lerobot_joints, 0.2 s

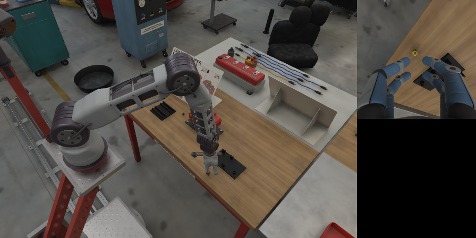R joints 35 62 106 -44 3 -30, 553 -325 68, 12 -13 -98, 77 63 1, 25, tips 18 -20 146, 18 20 146, -18 21 147, -18 -21 147. Torso joints 630. Base. Camera -18 -668 1149, 47 48 -74, 71 -70 -1
{"j1.pos": 34.9, "j2.pos": 61.8, "j3.pos": 106.0, "j4.pos": -44.2, "j5.pos": 3.1, "j6.pos": -30.2, "grip.pos": 20, "thumb_x.pos": 18.4, "thumb_y.pos": -20.2, "thumb_z.pos": 146.2, "index_x.pos": 18.4, "index_y.pos": 20.4, "index_z.pos": 146.3, "middle_x.pos": -18.4, "middle_y.pos": 20.7, "middle_z.pos": 146.6, "ring_x.pos": -18.4, "ring_y.pos": -20.7, "ring_z.pos": 146.8, "t1.pos": 630.2, "forward.pos": 0.0, "left.pos": 0.0, "turn_left.pos": 0.0}

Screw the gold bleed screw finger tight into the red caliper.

{"j1.pos": 35.1, "j2.pos": 62.2, "j3.pos": 105.2, "j4.pos": -33.1, "j5.pos": 3.9, "j6.pos": -42.0, "grip.pos": 20, "thumb_x.pos": 18.4, "thumb_y.pos": -20.7, "thumb_z.pos": 146.4, "index_x.pos": 18.4, "index_y.pos": 19.9, "index_z.pos": 146.9, "middle_x.pos": -18.4, "middle_y.pos": 21.1, "middle_z.pos": 147.1, "ring_x.pos": -18.4, "ring_y.pos": -20.6, "ring_z.pos": 146.8, "t1.pos": 630.2, "forward.pos": 0.0, "left.pos": 0.0, "turn_left.pos": 0.0}
